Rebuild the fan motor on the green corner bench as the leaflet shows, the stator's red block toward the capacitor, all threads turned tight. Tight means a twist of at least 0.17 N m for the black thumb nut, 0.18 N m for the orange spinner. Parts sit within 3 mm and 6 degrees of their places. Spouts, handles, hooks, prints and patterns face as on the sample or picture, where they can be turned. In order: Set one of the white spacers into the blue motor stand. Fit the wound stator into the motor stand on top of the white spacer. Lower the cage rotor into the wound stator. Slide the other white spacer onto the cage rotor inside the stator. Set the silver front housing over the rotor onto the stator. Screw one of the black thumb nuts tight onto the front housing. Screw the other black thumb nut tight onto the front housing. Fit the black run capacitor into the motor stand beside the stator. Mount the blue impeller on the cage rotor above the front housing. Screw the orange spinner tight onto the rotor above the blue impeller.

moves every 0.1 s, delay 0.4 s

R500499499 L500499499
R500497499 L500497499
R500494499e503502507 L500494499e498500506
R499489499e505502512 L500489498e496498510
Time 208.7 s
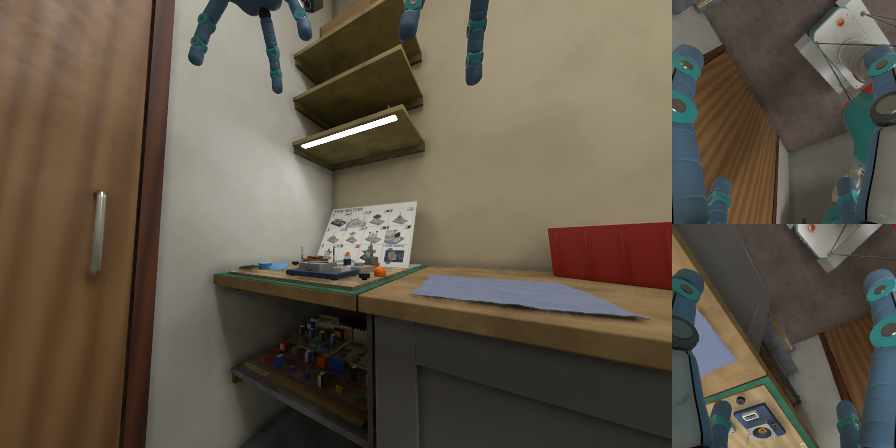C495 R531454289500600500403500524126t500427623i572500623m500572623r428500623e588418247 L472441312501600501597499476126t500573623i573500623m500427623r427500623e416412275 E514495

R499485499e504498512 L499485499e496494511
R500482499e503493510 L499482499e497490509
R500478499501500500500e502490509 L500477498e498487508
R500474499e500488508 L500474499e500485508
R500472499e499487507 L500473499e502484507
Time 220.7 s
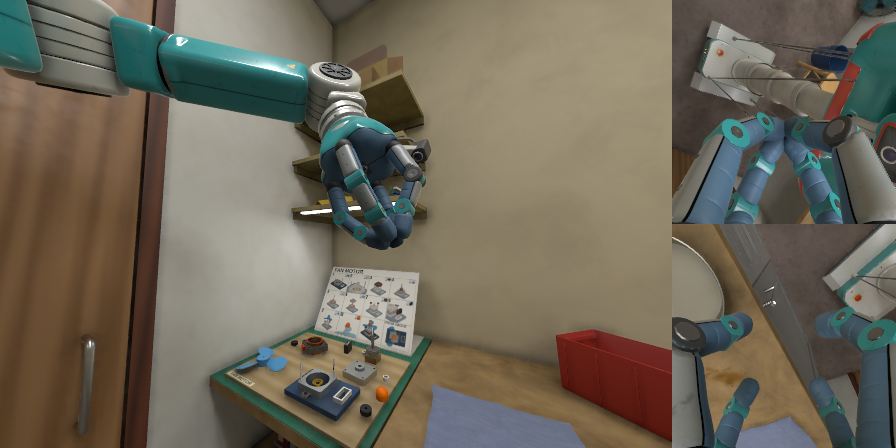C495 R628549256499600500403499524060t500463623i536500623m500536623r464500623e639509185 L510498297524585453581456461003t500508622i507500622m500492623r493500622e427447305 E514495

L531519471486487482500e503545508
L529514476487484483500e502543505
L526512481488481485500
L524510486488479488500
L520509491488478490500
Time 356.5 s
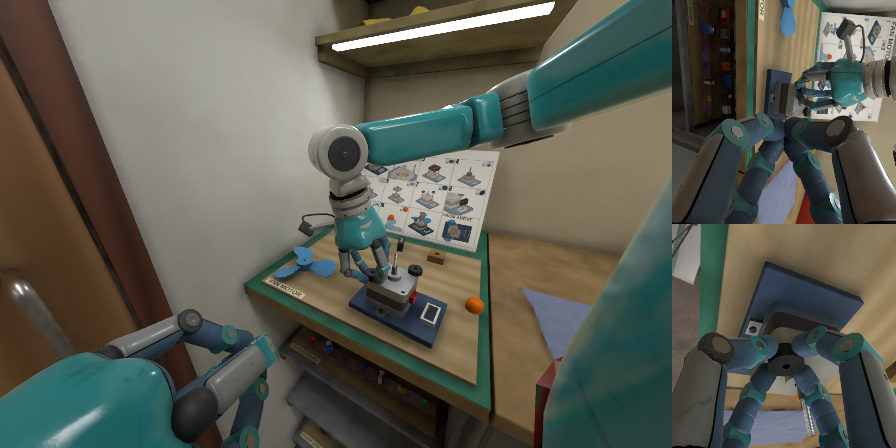C524 R514560331529596504581473552022t500485622i517500622m500519624r483500624e569496343 L482539277522547586446433551003t500508622i507500622m500492623r493500622e430550184 E456524

R500499500479447494500t500495501i503500501m500502500r496500499
R500498499478445495500r498500500
R501498499478445496500
R501499499477445496500i501500500
R500499499477446496500
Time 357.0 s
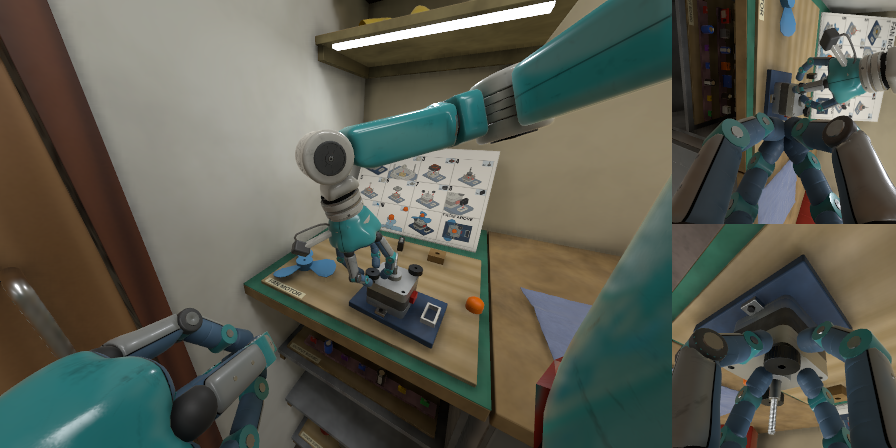C524 R514560331537593506533481593031t500479622i522500622m500524623r478500623e564494344 L482539277522547586446433551003t500508622i507500622m500492623r493500622e430550184 E456524

R500499499477446497500
R500499500477446497500
R501499500478445496500e497492502
R500498500478445497500
R500498499477445496500m500499499
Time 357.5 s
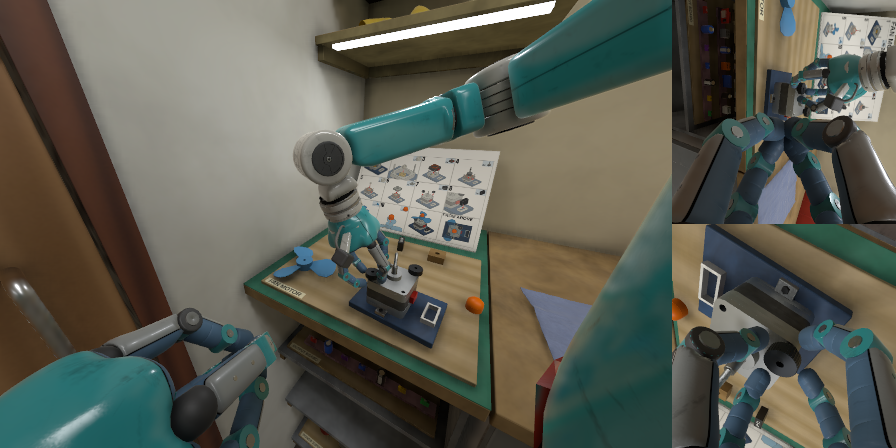C524 R514560331538592506438521576034t500477623i523500623m500524624r476500623e562491345 L482539277522547586446433551003t500508622i507500622m500492623r493500622e430550184 E456524

R501499499477446496500
R500500499478446497500
R500499500478446497500
R500498500478445496500
R501498500477445496500
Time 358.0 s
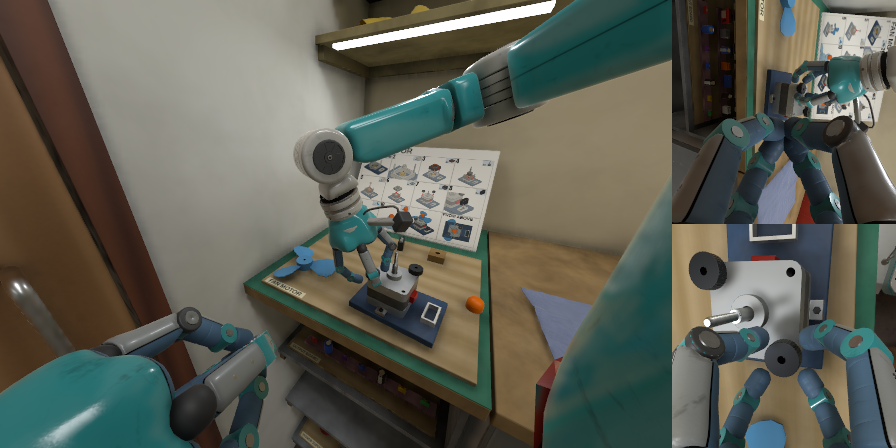C524 R514559331538592506410538477033t500477623i523500623m500524623r476500623e561488345 L482539277522547586446433551003t500508622i507500622m500492623r493500622e430550184 E456524

R501499499477445496500
R500499499478445497500e497493501
R500499499478446497500
R501499499477446496500
R500499500477445497500
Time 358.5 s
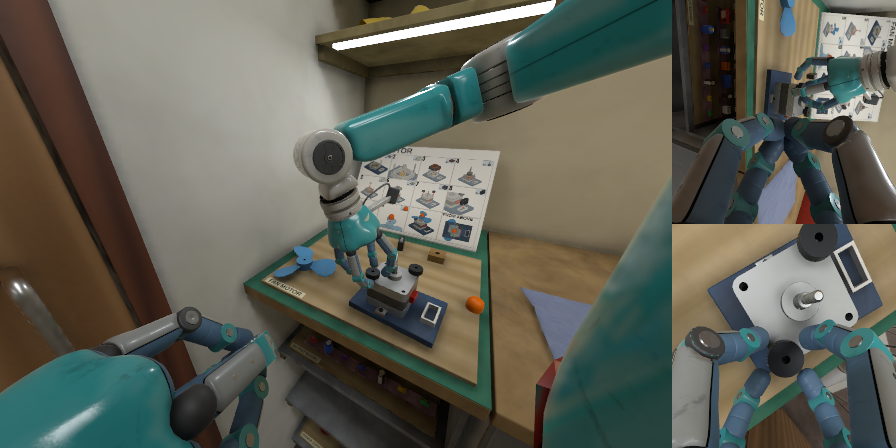C524 R514559331538592505479514403033t500477623i523500623m500523623r476500623e560486346 L482539277522547586446433551003t500508622i507500622m500492623r493500622e430550184 E456524

R500499500478445498500
R501498500479445499500
R501498499479445501500
R501498500480448503500
R501499500487467502500
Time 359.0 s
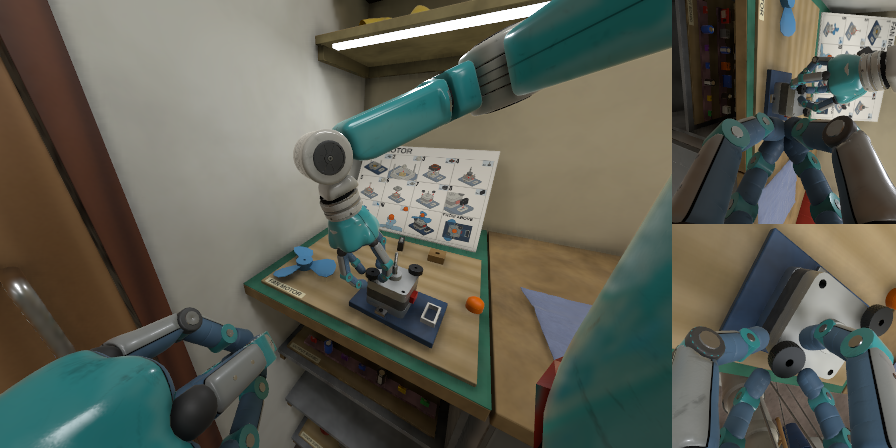C524 R514560331537593505570476433033t500477623i523500623m500523623r476500623e559483346 L482539277522547586446433551003t500508622i507500622m500492623r493500622e430550184 E456524

hold
R500499499499498500500
hold
hold
R501499500501501501500t500504500i497500500m500497500r505500499
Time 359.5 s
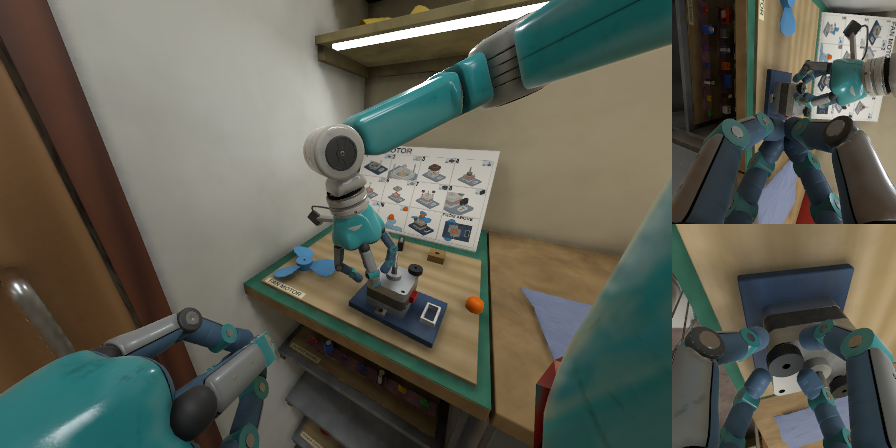C524 R514560331531595504594469512033t500477623i523500623m500523623r476500623e562481346 L482539277522547586446433551003t500508622i507500622m500492623r493500622e430550184 E456524

R501499500501503501500t500505500i496500500m500496500
R501499499502508501500i496500500r505500500
R501498499505515502500t500505500i496500500m500496500r505500500
R501498499510531503500t500505500i496500500m500501500r504500500
R501499499515547504500t500503500i496500500m500501500r505500500e504499500
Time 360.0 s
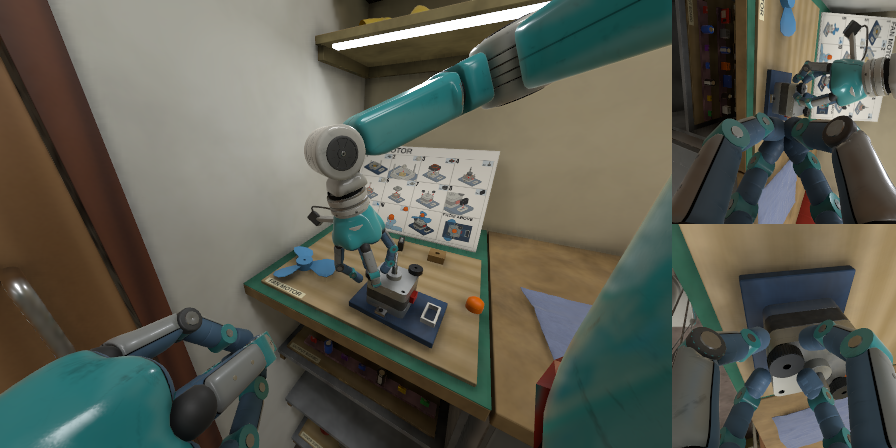C524 R514560331530595505595470511030t500479623i522500623m500522623r478500623e563481346 L482539277522547586446433551003t500508622i507500622m500492623r493500622e430550184 E456524

R501500500517555504500t500501499i499500499m500498499r501500499
R501499500517557503500t500505497i492500496m500492497r506500497
R501499500517558503500t500509495i486500493m500486494r512500494
R501499499517558503500t500509496i487500494m500489496r510500496
R501499499517558503500
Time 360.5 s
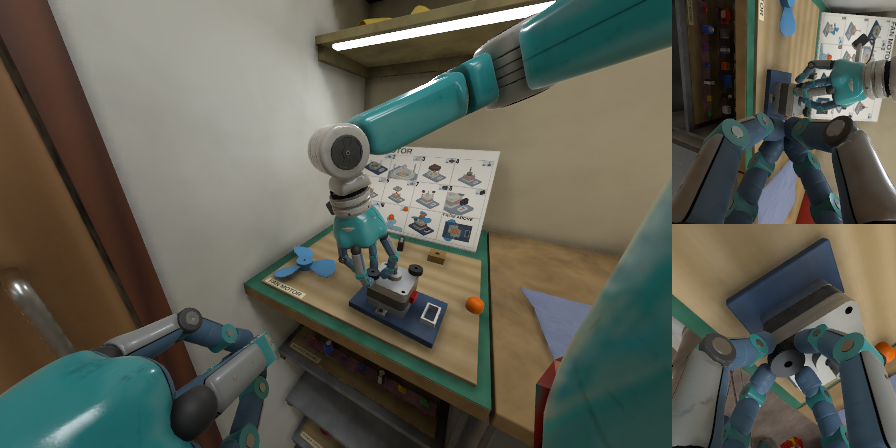C524 R514560331528596505587477456025t500483624i519500624m500521623r483500623e564481346 L482539277522547586446433551003t500508622i507500622m500492623r493500622e430550184 E456524

R501498499517557503500m500492497
R501498499517557502500
R501499499517558502500t500510495i486500493m500492497r511500495e500502500
R501499499518558502500t500511494i485499492m500491496r513499494
R501498499518557502500t500512493i484499491m501490496r514499493
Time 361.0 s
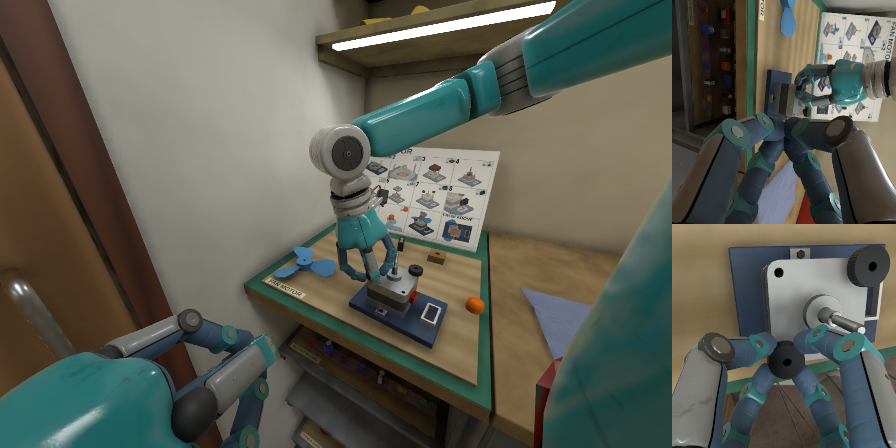C524 R514560331527596504501504400020t500483623i519500623m500517622r484500622e566484345 L482539277522547586446433551003t500508622i507500622m500492623r493500622e430550183 E456524

R500498499518557503500t500509495i489499495m501495499r509499496
R500498499518557503500t500510495i488499495m501494499r511499495
R500498499517558503500i488499495m501494499r512499495
R500499499517558502500t500511494i488498495r512498494
R500499499517557502500t500512494i488498495m501493499r514498493
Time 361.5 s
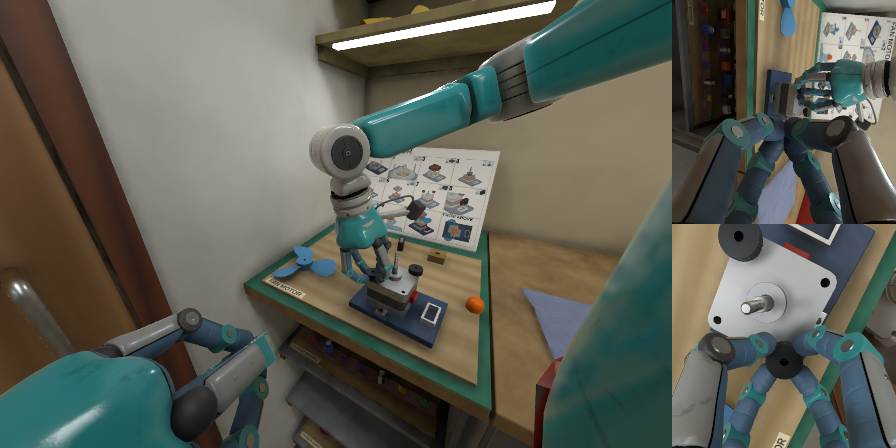C524 R514560331528596504415527454020t500483623i517500622m500516620r484500623e567486345 L482539277522547586446433551003t500508622i507500622m500492623r493500622e430550184 E456524

R500499499518557502500i488498495m500491498r515498492e500506499
R500499500518558502500t500513493i488498495m500490497r517498491
R500499500518558502500i488498495r517498490
R500499500518557503500i489497496r517497490
R500499500517557503500i489497496m500489495r518497490e501504499
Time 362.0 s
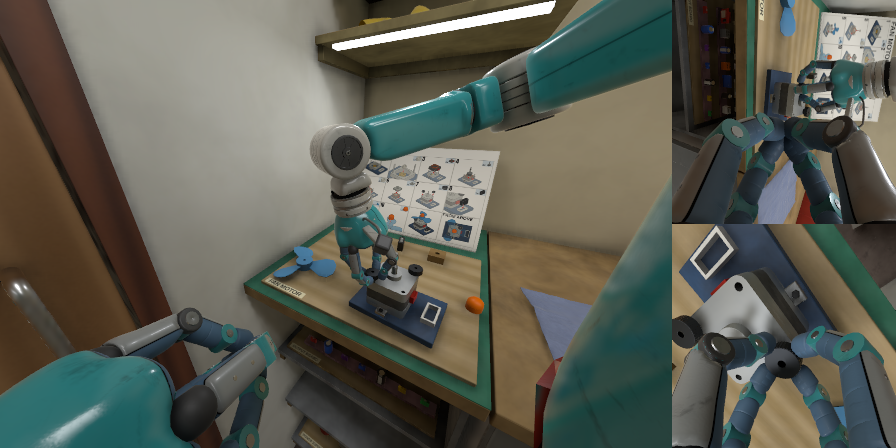C524 R514560331528596504422520559020t500483623i516500621m500517621r483500624e568489344 L482539277522547586446433551003t500508622i507500622m500492623r493500622e430550184 E456524

R500499500517558502500t500511494i489497496r518497489
R500499501517558502500i489497496m500487494r518497489
R500499500518557502500i489497496r518497489
R501499500517553502500t500510495i489497496r518497489
R501499501510534501500i488497496r517498490
